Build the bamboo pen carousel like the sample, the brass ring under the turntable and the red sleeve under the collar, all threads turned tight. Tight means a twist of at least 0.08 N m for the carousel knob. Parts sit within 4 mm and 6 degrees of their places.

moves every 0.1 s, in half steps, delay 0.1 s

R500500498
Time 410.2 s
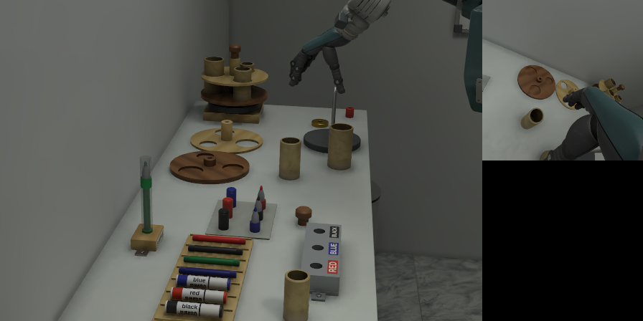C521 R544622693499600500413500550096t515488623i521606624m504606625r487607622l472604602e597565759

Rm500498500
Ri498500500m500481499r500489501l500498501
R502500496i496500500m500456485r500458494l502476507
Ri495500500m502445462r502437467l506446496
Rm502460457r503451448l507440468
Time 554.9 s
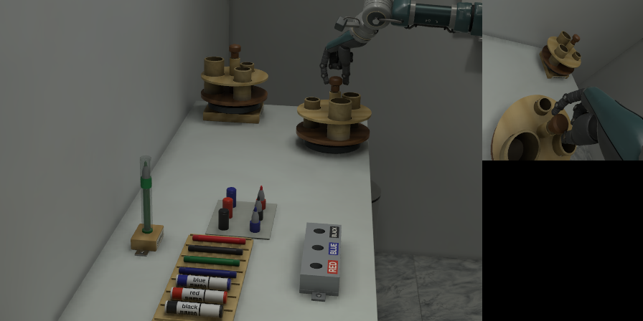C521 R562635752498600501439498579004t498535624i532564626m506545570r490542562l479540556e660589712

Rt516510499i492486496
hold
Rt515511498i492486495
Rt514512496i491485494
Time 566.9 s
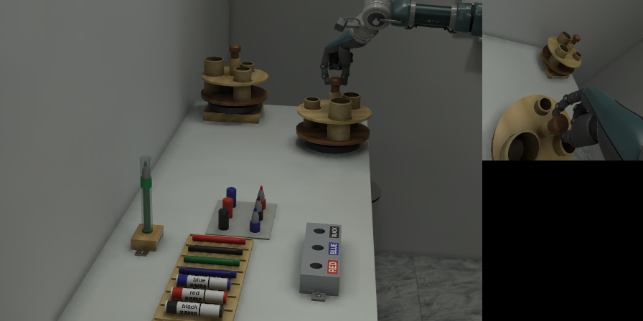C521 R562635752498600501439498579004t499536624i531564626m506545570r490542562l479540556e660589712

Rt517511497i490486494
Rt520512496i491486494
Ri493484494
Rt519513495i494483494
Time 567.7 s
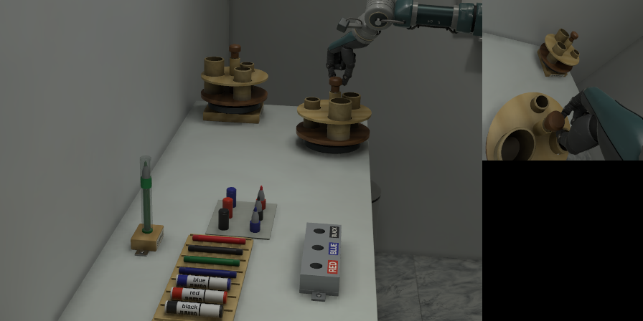C521 R564636754499600501439498580006t510535622i515566625m506545570r490542562l479540556e661589712

Rt507488502i498509501
Ri499507501
Rt501496501
Ri501501500
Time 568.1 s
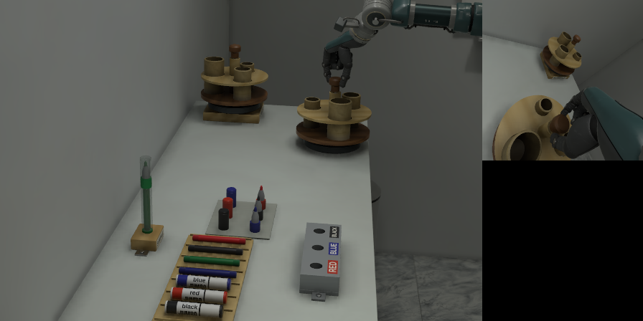C521 R561635752499600501439498579021t516523624i514574626m506545570r490542562l479540556e659589712

hold
Ri500499500
Rt500499500i500498500m500499504r500499503l500500502
Rr500498504l500499503
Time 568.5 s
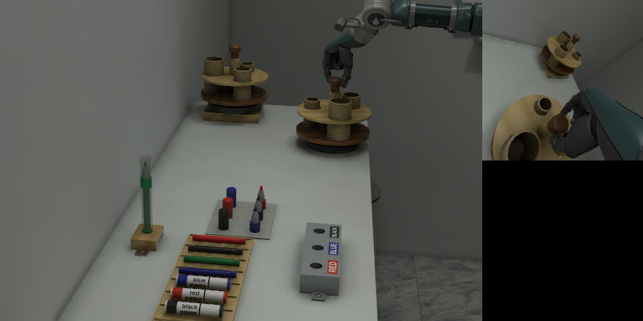C521 R562635752498600501439498579022t515522624i514574626m506544571r490542563l479540557e660589712

Rt500498500i501499500
R502490498t500493500i501506500
R502478498t500490500i500509500m500500501l500500501
R502460496
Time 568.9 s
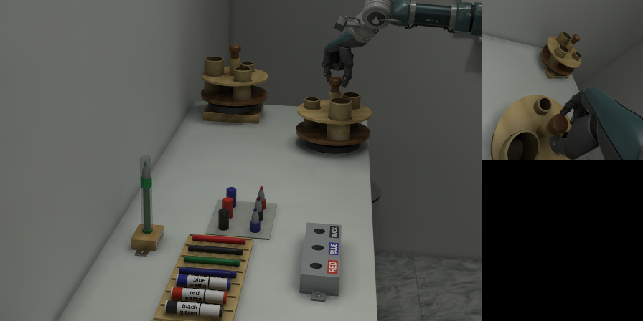C521 R562634753499600501439498579030t515516625i515578626m506543574r490540566l479539559e660589712

R500446496
R500424496
R500406498
R502410498
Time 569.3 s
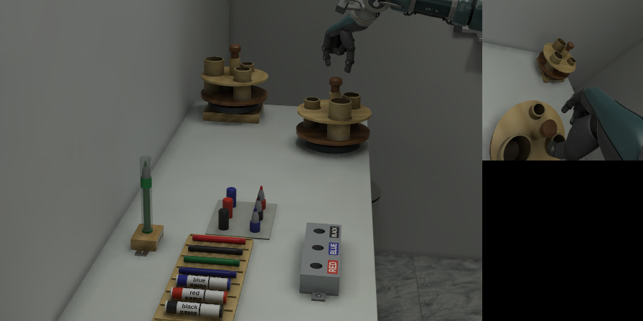C521 R562620753498600501439498579036t515512624i515582626m506543574r490540566l479539560e658588712

R502430496
R502460496
hold
R502496498
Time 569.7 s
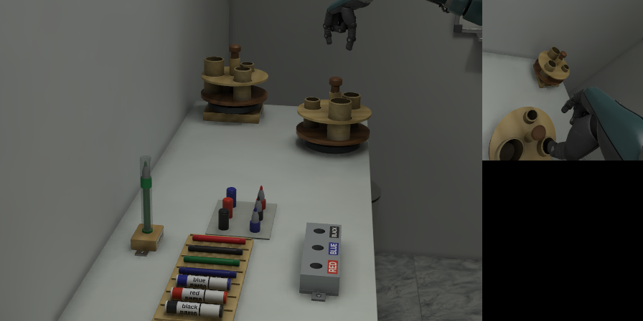C521 R562610752499600501439498579036t515512624i515582626m506543574r490540566l479539560e656587712

hold
hold
hold
hold
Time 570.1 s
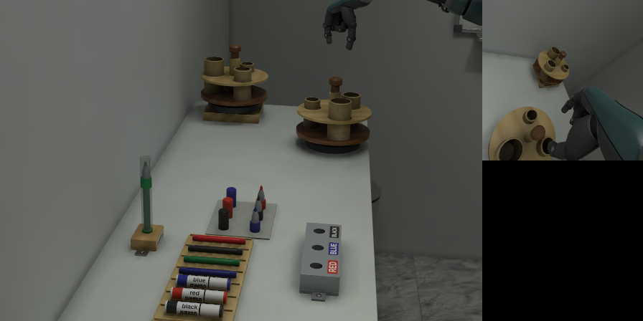C521 R562610752499600501439498579036t515512624i515582626m506543574r490540566l479539560e656587712

hold
hold
hold
hold
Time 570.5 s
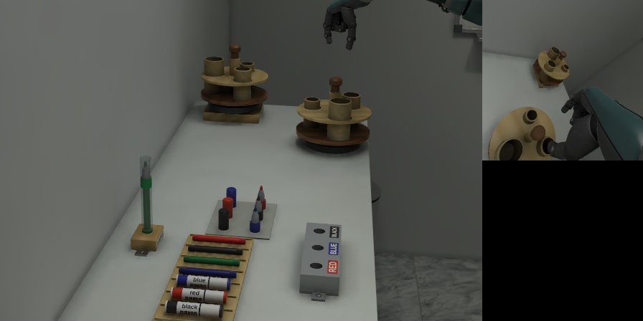C521 R562610752499600501439498579036t515512624i515582626m506543574r490540566l479539560e656587712

done
